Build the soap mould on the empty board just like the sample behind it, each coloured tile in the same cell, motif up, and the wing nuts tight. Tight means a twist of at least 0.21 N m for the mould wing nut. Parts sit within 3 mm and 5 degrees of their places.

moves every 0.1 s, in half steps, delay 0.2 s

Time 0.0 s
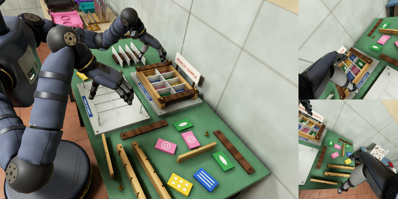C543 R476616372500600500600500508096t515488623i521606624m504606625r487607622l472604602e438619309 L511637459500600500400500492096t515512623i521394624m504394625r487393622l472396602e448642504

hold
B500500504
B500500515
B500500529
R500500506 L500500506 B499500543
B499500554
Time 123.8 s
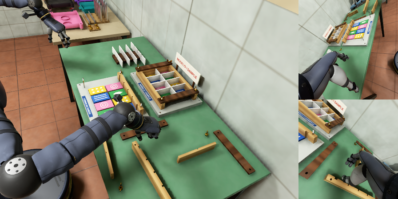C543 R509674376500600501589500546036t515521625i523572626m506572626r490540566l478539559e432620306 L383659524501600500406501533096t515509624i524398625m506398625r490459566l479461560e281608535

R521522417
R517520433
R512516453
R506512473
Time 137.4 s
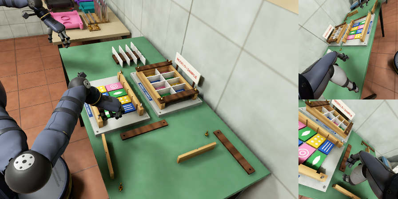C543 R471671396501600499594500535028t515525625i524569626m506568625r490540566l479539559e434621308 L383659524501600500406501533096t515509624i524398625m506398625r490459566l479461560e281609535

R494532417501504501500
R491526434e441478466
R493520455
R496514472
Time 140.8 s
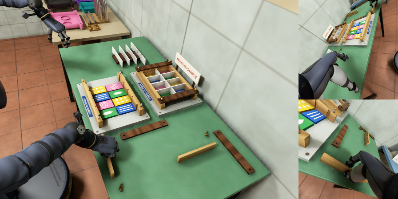C543 R470694369500600500595500531007t515536624i524557626m507558625r491540562l479539556e415613294 L383659524501600500406501533096t515509624i524398625m506398625r490459566l479461560e281608535

hold
R500494500r499501497l500501498
R500488500
R499478501
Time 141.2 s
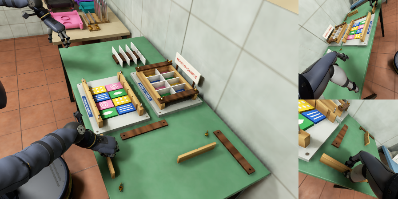C543 R470694369500600500595500531007t515535624i525556626m507558625r491540559l479540554e415613294 L383659524501600500406501533096t515509624i524398625m506398625r490459566l479461560e281608535

R497466506500498500500r500501499l500501498
R498452514500494500500
R495438523500490500500
R494426533499486501500t503516495r500502499
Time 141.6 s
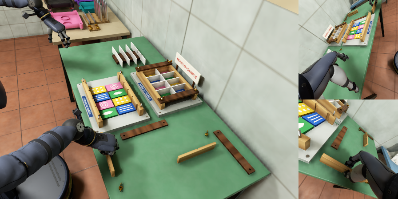C543 R470689369500600500595500532007t515535624i525556626m507558625r490541557l478541552e413612293 L383659524501600500406501533096t515509624i524398625m506398625r490459566l479461560e281608535

R493414543499480501500
R492412555500476500500
R489420564500472500500
R486440573500468500500
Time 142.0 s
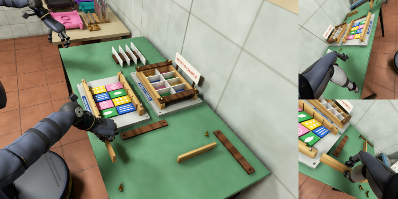C543 R468673376500600499591500542007t515535624i525556626m507558625r490543556l478542551e413612293 L383659524501600500406501533096t515509624i524398625m506398625r490459566l479461560e281608535

R487466581500464500500
R487484587500462500500
R485490588501462501500
R484494587501464501500
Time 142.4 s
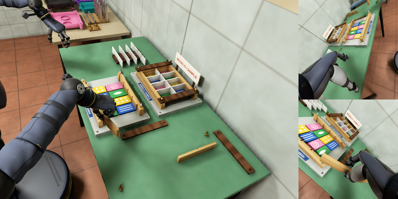C543 R466660390500600499580500560007t515535624i525556626m507558625r490543556l478542551e424616299 L383659524501600500406501533096t515509624i524398625m506398625r490459566l479461560e281608535

R485498585501464499500
R485506585501462499500e554516565
R484512587500462500500e550514564
R485512585500462500500e546516568
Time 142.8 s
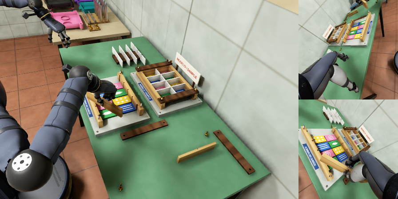C543 R463658412500600499557500582007t515535624i525556626m507558625r490543556l478542551e438621312 L383659524501600500406501533096t515509624i524398625m506398625r490459566l479461560e281608535

R485514585501464501500
R484514587503464500500
R482516585501462499500
R484516584500462500500
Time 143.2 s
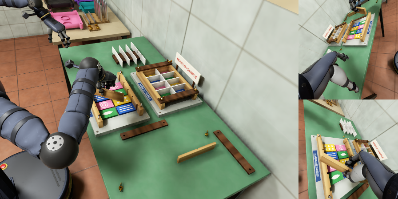C543 R459661431500600499531501595007t515535624i525556626m507558625r490543556l478542551e449625329 L383659524501600500406501533096t515509624i524398625m506398625r490459566l479461560e281608535

R485514585500464500500
R485514585500464500500
R484514587503462500500e512512589
R484514587503462500500e508506593
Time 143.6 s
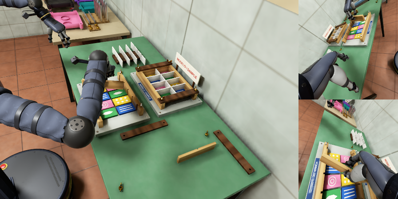C543 R456665450500600499502501600007t515535624i525556626m507558625r490543556l478542551e456629348 L383659524501600500406501533096t515509624i524398625m506398625r490459566l479461560e281608535

R485516585500464500500
R486518575500466500500
R489520561501472499500
R493522543501482499500
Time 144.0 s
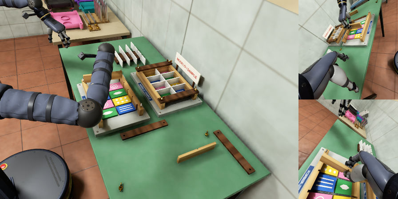C543 R453668469500600499473501596007t515535624i525556626m507557625r490543556l478542551e457631369 L383659524501600500406501533096t515509624i524398625m506398625r490459566l479461560e281609535

R495522523501490499500
R497516509
R500506503
R500500500501500501500
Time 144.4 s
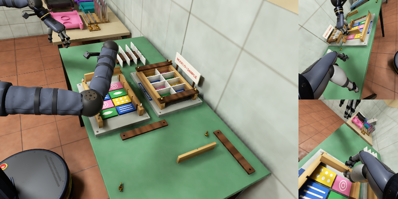C543 R451673480500600499458501591007t515535624i525556626m507557625r490543556l478542551e456634381 L383659524501600500406501533096t515509624i524398625m506398625r490459566l479461560e281609535

hold
R500500500500500500500
hold
hold
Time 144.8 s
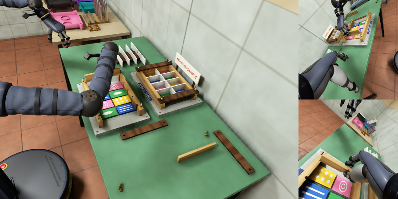C543 R451674480500600500458500591007t515535624i525556626m507557625r490543556l478542551e455635381 L383659524501600500406501533096t515509624i524398625m506398625r490459566l479461560e281609535

hold
R500506500500504500500
R500514500499508501500
R500516500
R503510500
R501506501
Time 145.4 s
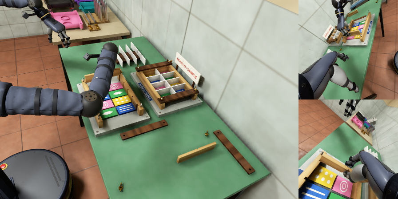C543 R451676480500600500461500592007t515535624i525556626m507557625r490543556l478542551e455636381 L383659524501600500406501533096t515509624i524398625m506398625r490459566l479461560e281609535

R497502503
R497502500
R498502496
R500502497
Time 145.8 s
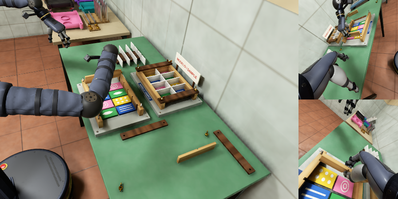C543 R451677481499600499461500592007t515535624i525556626m507557625r490543556l478542551e455636382 L383659524501600500406501533096t515509624i524398625m506398625r490459566l479461560e281609535

R499500501
R499502501
R501504499
R501506499
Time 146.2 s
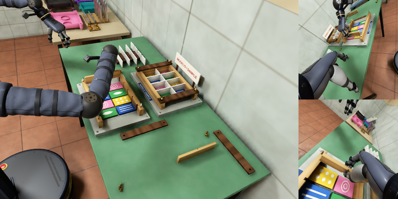C543 R450678481499600500461500592007t515535624i525556626m507557625r490543556l478542551e455637381 L383659524501600500406501533096t515509624i524398625m506398625r490459566l479461560e281609535

R501506499
R500504500
hold
hold
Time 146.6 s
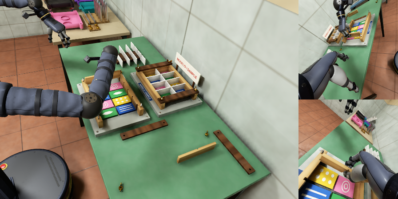C543 R451679480499600500461500592007t515535624i525556626m507557625r490543556l478542551e455637381 L383659524501600500406501533096t515509624i524398625m506398625r490459566l479461560e281609535

Rt504516495m499493497
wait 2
R500500500t503512496i498492497m500495498
R500502500t503509497i498494498m500496498
R500512500499500501500t503508498m500497499
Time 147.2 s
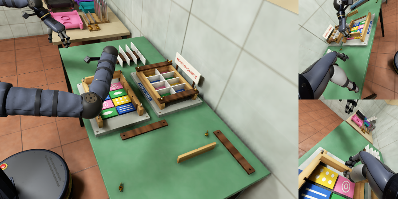C543 R451679481499600499461500592007t516535625i525557626m506558625r490543556l478542551e455637381 L383659524501600500406501533096t515509624i524398625m506398625r490459566l479461560e281609535

R500522500t503507498i499495498r500500501l500500501
R500526500t502506498i499496498m500498499r500499502l501500502
R501524499t502505499i499496499r500499502l501499502
R499522499t501505499r500499502l501499502
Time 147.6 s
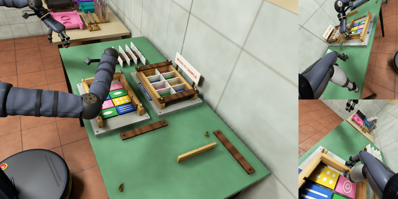C543 R451683481499600499461501592008t516535625i524557626m506558625r490543556l478542551e454639382 L383659524501600500406501533096t515509624i524398625m506398625r490459566l479461560e281609535

R499522499t501504499i499496499r500499502l500499502
R500516500r500499502l500499502
R500508500m500498500r500500502
Ri499497499r500500502l500500501
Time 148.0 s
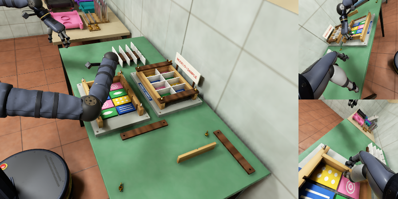C543 R451688481499600499461501592008t516534625i524557626m507558625r490541559l479540554e454641382 L383659524501600500406501533096t515509624i524398625m506398625r490459566l479461560e281609535

R501502499t501503499i500498499m500499499r500500501
Rt500501500i500499500m500500499r500500499
Rt500499500i500501500m500501500l500500499
Rt500498500i500502500m500502500
Rt500496500i500503500m500503500
Rt500495500i500504500m500504500
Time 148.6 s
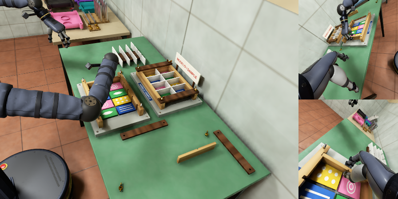C543 R451688481499600499461501592010t515533625i524558626m507559625r490541560l478540555e454642382 L383659524501600500406501533096t515509624i524398625m506398625r490459566l479461560e281609535

Rt500494500i499508500m500506500r500500502l500500502
Rm500505500r500499504l500500503
Rt500498499i500504499r500499505
Rr500499503
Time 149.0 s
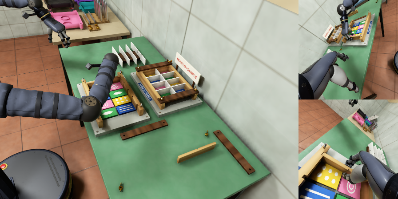C543 R451689480499600499461501592020t515528625i524563626m507563625r490541560l478540555e454642382 L383659524501600500406501533096t515509624i524398625m506398625r490459566l479461560e281609535

Rr500500502l500500502
Rl501499503
Rl501499502
hold
hold
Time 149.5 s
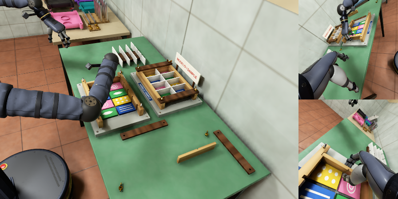C543 R451689480499600499461501592025t515526624i524567625m507567625r490540566l479539559e454642382 L383659524501600500406501533096t515509624i524398625m506398625r490459566l479461560e281609535

R499474499e504484498
R500450494e508472494
R505436474e512470476
R511438447t500499500i500502500m500502500e514472450
R519454422e512480426
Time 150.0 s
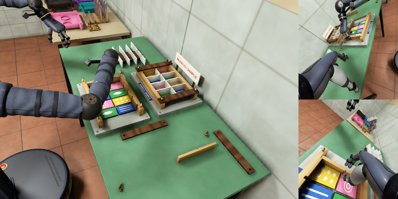C543 R451683480499600499461500592025t515526624i524567625m507567625r490540566l479539559e454639381 L383659524501600500406501533096t515509624i524398625m506398625r490459566l479461560e281608535

R522474405e508486411
R523484400
R523486400500498500500
R523488400
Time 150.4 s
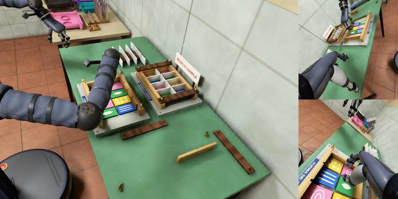C543 R455673461499600499461500592028t515525624i524569625m507568625r490540566l479539559e457634366 L383659524501600500406501533096t515509624i524398625m506398625r490459566l479461560e281609535

R521488399
R521486399
R523488400
R523488400
